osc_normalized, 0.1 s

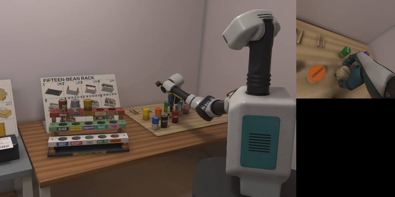R 427 -779 70, 0 0 -100, 23 -97 0, 48, tips 15 15 125, 24 78 125, 6 77 126, -10 40 66, -21 39 59. Base. Camera 101 855 612, 27 -92 -28, -96 -29 4

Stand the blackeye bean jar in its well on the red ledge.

[0.001, 0.001, -0.003, 0.000, 0.000, 0.000, 0.18, 0.000, 0.008, 0.000, 0.000, -0.012, 0.000, 0.000, -0.014, 0.000, 0.000, 0.000, 0.000, 0.000, 0.000, 0.000, 0.000, 0.000, 0.000]
